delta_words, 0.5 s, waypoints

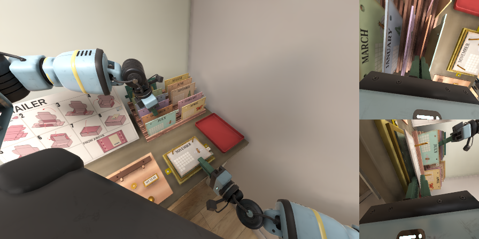R 89 478 209, -57 13 81, -9 -99 9, 9. L -116 386 405, 16 98 14, 56 3 -83, 3. Base. Head 22 47. Camera 516, 0 73 68, 100 0 0

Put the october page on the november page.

R right 16 up 5 near 25 tipaway 1 cw 1 tipleft 1 open 13 L up 54 tipaway 0 close 3 B500500500 E499500
